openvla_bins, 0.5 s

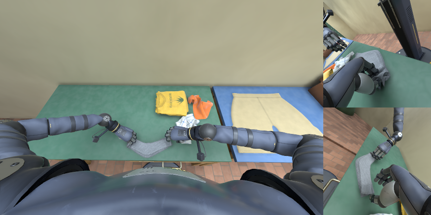R 68 191 619, -13 50 86, -97 -23 -2, 35, tips 15 22 125, 21 71 125, 4 71 125, -13 73 122, -28 74 109. L -207 222 701, 9 57 82, -89 -33 32, 0, tips 17 -45 121, 21 -60 125, 5 -58 123, -12 -57 122, -28 -59 110. Base. Head 3 58. Camera 1529, 0 -53 -85

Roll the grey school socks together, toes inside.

128 128 128 128 128 128 93 128 128 128 128 128 128 128 128 128 128 128 128 128 128 128 129 126 122 135 117 135 0 129 127 128 128 130 128 128 130 128 128 129 128 128 129 128 128 128 128 128 128
